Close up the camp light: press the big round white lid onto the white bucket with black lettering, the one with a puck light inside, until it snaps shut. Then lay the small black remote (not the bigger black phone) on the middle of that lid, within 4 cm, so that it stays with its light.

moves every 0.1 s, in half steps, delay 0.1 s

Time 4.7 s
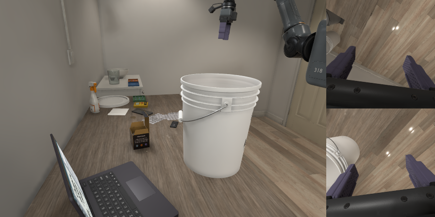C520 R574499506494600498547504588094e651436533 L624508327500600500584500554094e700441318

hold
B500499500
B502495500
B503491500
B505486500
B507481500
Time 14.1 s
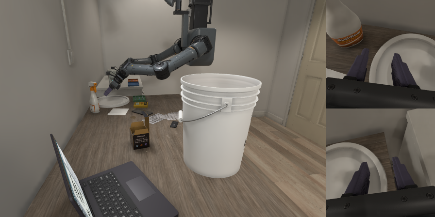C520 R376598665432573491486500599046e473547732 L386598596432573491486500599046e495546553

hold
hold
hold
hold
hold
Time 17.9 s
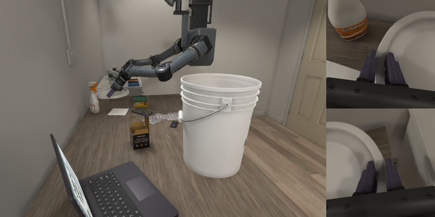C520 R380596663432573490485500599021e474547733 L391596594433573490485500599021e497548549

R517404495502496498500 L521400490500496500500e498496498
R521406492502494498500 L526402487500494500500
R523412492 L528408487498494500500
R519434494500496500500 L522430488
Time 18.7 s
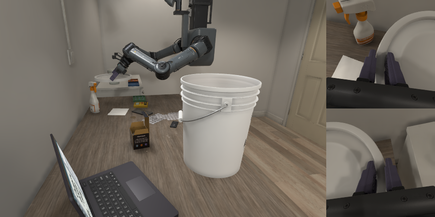C520 R387566660433573488482500598021e469540730 L401567592433573488482499598021e494544550

R515462495 L513454494498498502500e480370445
R524440485500494500500e479432506 L526438487500496500500e486342446
R531422482e472374524 L536422483e498336456
R534414488502494498500e478352526 L536412487500496498500e509344472
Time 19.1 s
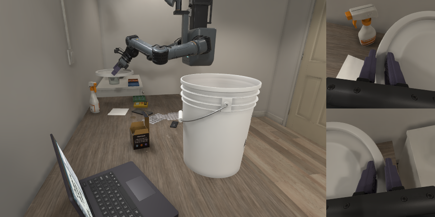C520 R392553658432572487482501598021e465525732 L406554590432572487481499598021e492513538

R535412490502492498500e491358518 L539410489500494498500e516358487
R537412489e502370512 L542408486500494498500e525372493
R537412489502494498500e511382504 L542408484e532384496
R535412490502494498500e516394501 L538408485498494498500e537394501
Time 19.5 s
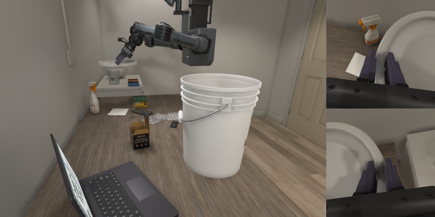C520 R400534656433573485480501598021e464496734 L416535588433573486479499598021e498485535

R531418490502494500500e520408498 L536414485e539408503
R527432491502494500500e522422498 L530430486e540420505
R521446494504494499500e522436498 L523446490e536434506
R511470496e514464499 L513468492498496500500e520462507
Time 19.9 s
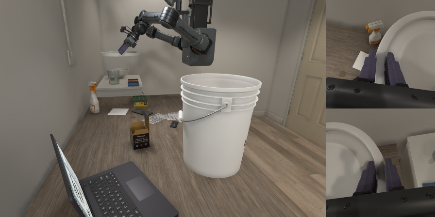C520 R406519654434573485478501598021e469478733 L422519586434573485478499598021e506468535

L503488493498496500500e505486505
hold
hold
hold
B499504501
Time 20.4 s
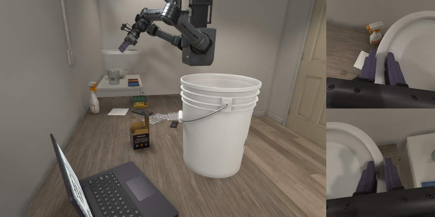C520 R406518653434573484478501598021e470476733 L423518586434574485478499597021e507467535

B496509502
B494515503
B492520504
B490526506
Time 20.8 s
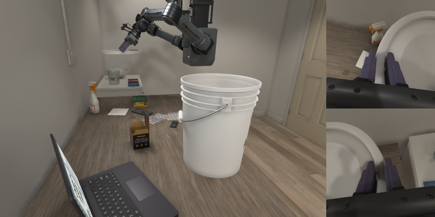C520 R409518648434573484478501597021e472476727 L426518581434574485477499597021e511467529

B487531507
B485536508
B483541509
B481545510
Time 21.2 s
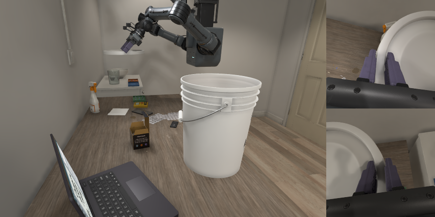C520 R417518631434573483475501597021e479476710 L436518565434574483475499597021e523467514

B480549511
B479553511
B477556512
B475559513
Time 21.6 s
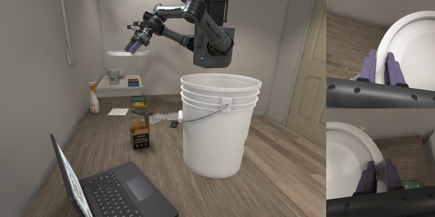C520 R430518606435573480472501596021e491476686 L451518540435574481472499596021e541467491

B474561514
B474563514
B474565514
B473566514
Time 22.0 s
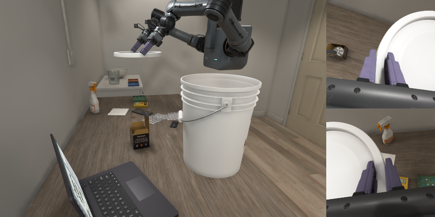C520 R448518575436573478468501595021e505476657 L472518510436574478468499595021e565467465

B472566515
B472566515
B473566514
B473565514
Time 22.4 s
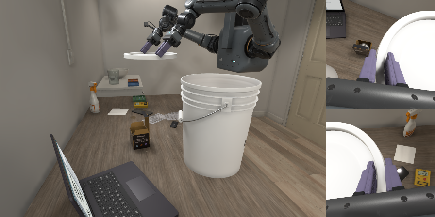C520 R469518543437573475464501593021e522476627 L496518479437574475463499593021e590467438

B474563514
B475561514
B476559513
B477556512
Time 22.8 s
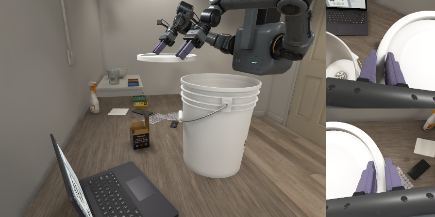C520 R490518513438573472460501592021e539476601 L519518450438574473459500591021e615467414

B478553511
B480549511
B482545510
B483540509
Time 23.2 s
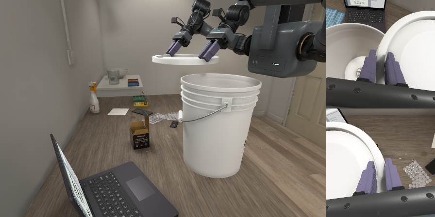C520 R506518492439573470457501590021e550476584 L537518430439574471457500590021e631467400

B485535508
B488530507
B490525505
B492520504
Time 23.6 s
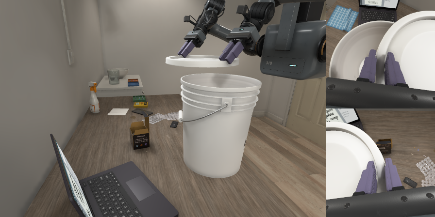C520 R519518476440574469455501589021e561476569 L552518415440574469454500589021e646467387

B494515503
B496509502
hold
hold
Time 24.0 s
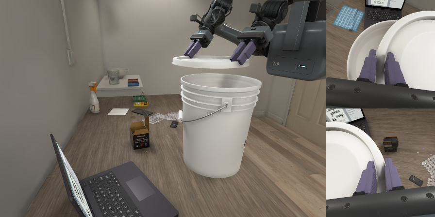C520 R525518469440573468454501589021e566476563 L558518409440574469453500588021e653467382

hold
hold
hold
hold
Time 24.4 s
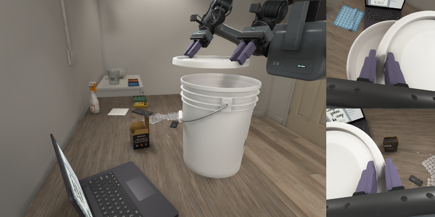C520 R525518470440573468454501589021e566476563 L558518409440573469453500588021e653467382

R500500500500500500500 L500500500500500500500
hold
hold
hold
hold
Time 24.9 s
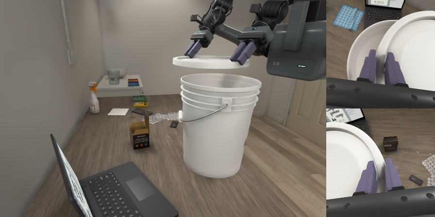C520 R525518470440574468454501589021e566476563 L558518409440574469453499589021e653467382

hold
R506502478e505484482 L506502480500500498500e517494493
R511504457502500498500e511468461 L511504457e535488485
R517506441502498496500e516460443 L517506441502500496500e548484482
R519508435504498494500e521458437 L517508435502498494500e549484484
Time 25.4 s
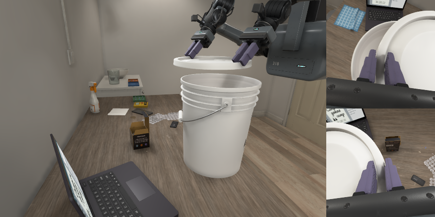C520 R526519463441574469454501589021e568471555 L560519403441574469454499589021e660465379

R516518443e519468441 L516518443502498494500e539492485
R514528455502498496500e516480453 L512526453502498496500e523502486
R508534475502498496500e510488471 L506534472500498496500
R505534490502498498500e503498486 L503534488500498496500
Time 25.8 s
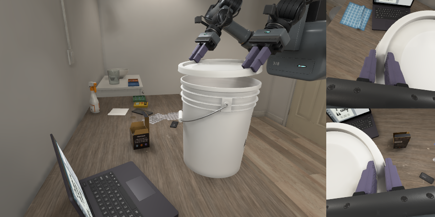C520 R529523452444577470455501589021e571466545 L563524391443577471454499589021e666465375

R502534498 L500534498
R502530500 L500530498
R506518502 L504518500
R510508505 L508508503
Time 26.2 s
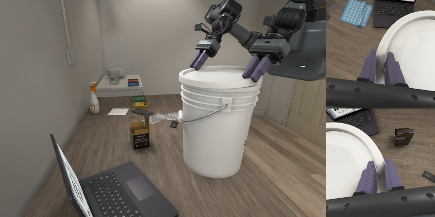C520 R530530451444578471455501589021e570467544 L563530391444578472454499589021e665468374

R508508505500498502500 L508508503498498502500
R504508502498498506500 L502508500498498506500
R502508500497498508500 L500508500495498508500
R502508500497498508500 L500506500495498508500
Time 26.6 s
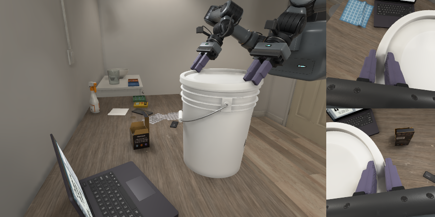C520 R531532452442576470455501589021e570468545 L565532391442576470454499589021e666469373

R502504500498498504500 L500504500
L498500500
hold
hold
